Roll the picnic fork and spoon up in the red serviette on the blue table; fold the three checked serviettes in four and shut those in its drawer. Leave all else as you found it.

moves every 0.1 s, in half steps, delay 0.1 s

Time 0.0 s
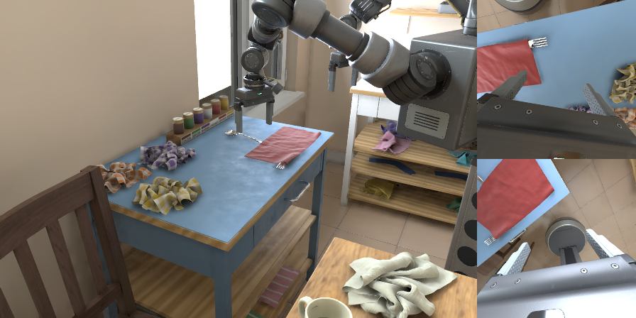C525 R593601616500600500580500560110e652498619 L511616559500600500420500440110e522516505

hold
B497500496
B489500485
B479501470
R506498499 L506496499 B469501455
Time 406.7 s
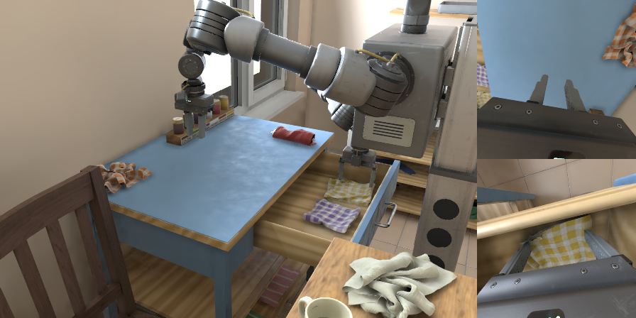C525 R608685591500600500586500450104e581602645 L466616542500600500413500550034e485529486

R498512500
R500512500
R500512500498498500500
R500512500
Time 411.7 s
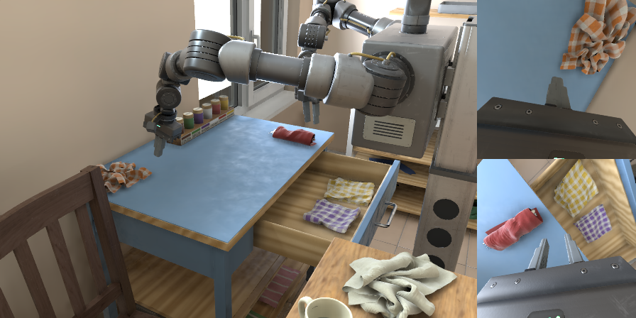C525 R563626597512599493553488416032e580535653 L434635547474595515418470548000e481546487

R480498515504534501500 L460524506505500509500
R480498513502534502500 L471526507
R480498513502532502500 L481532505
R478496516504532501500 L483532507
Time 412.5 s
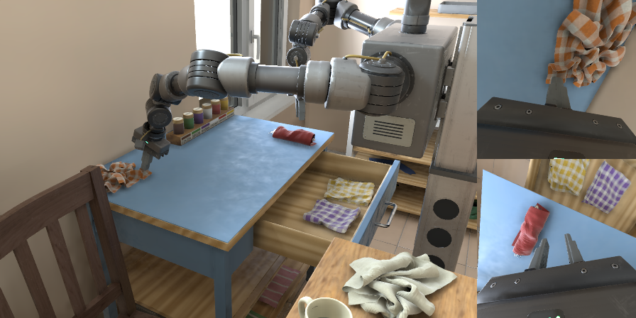C525 R554625603507600493506492400032e583535655 L422647549468593518420463547000e482558493

R480496513504534501500e501480494 L498506502500500502500
R478496514504532501500e501476492 Le500494502
R480496513504532501500e499484494
R478496514502534502500e499492496
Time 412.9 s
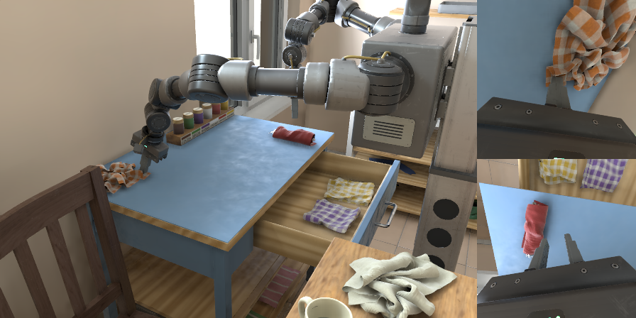C525 R550624606505600494481495402032e583532654 L421650550467593518420463547000e482560495

R478496516502534502500
R478496516504534501500
R480496513504534501500
R480496513502534502500
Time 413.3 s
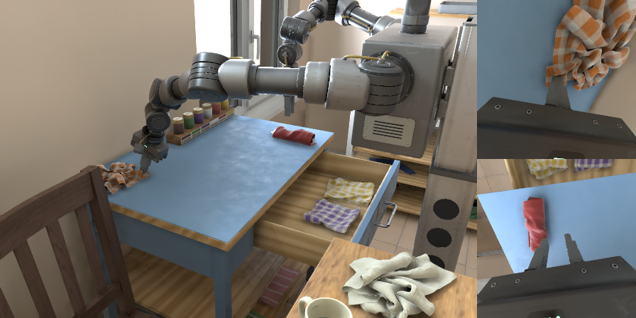C525 R545623609503600495460497409032e583531654 L421650550467593518420463547000e482560495

R478496514502534500500
R478496516504534499500 L500500500
R480496513504532501500
R480496513502532502500
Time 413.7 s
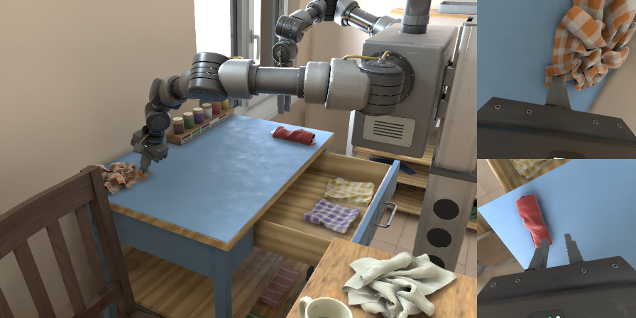C525 R541622612502600497437498422032e582532653 L421650550467593518420462547000e482560495

R480496513502534502500e494488489
R480498515504534501500e491478483
R480496513504532501500e492484485
R485496508502534500500e495496495
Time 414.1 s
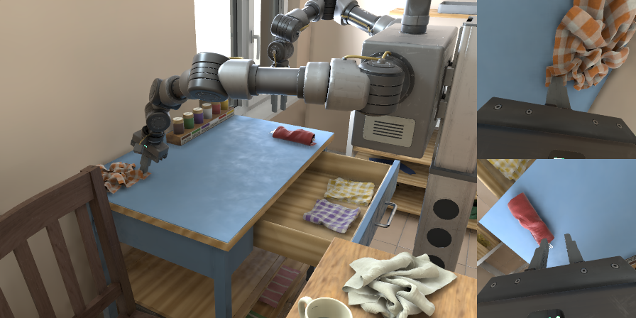C525 R536622615500600499420499440032e581530651 L421650550467593518420462547000e482560495

R493500505500534500500
R495500505500534500500
R496500503500534500500
R496500501500534500500
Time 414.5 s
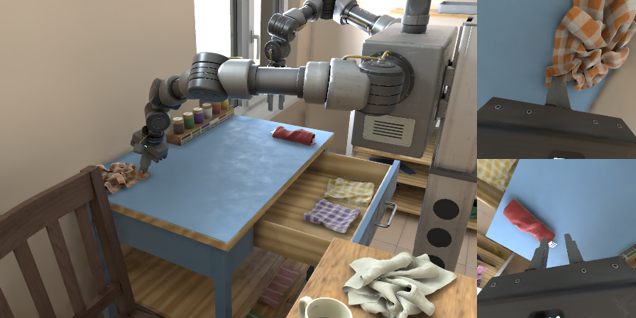C525 R533621617500600500406500465032e580530651 L421650550467593518420462547000e482560495

R494500503500534500500
R494498503500536500500
R494500503500536500500
R496500503500534500500e499490494
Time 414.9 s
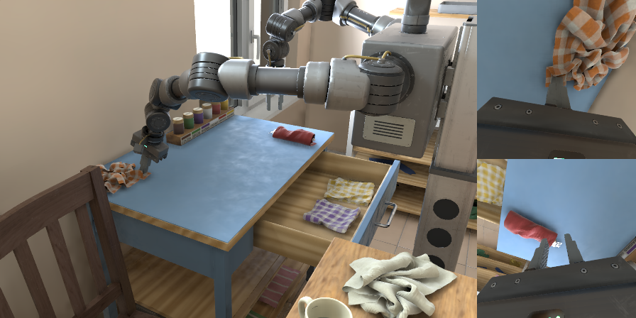C525 R532621618500600500401500487032e579531651 L421650550467593518420462547000e482560495

R496500503500534500500e498480490
R496498503500534500500
R494500503500534500500
R494500503500534500500
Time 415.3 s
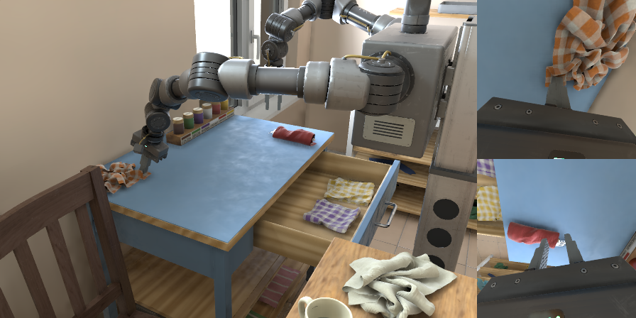C525 R531621618500600500401500517032e579529650 L421650550467593519420462547000e482559495

R494500503500534500500
R496500503500534500500
R496500503500532500500
R498500502500520500500
